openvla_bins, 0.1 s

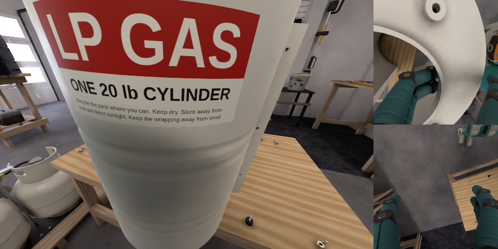R 544 4 -155, 0 90 44, -81 -26 53, 126, tips 0 -75 146, 12 74 147, -12 74 147. L -24 -158 138, -2 97 25, -7 25 -97, 64, tips 0 96 132, 12 15 124, -12 16 124. Base. Head 36 26. Camera 1075, 0 -90 -44

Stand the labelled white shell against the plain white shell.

128 128 128 128 128 128 255 128 128 128 128 128 128 128 128 128 128 128 128 128 128 128 100 128 128 128 128 128 128 128 128 128 121 137 131 128 128
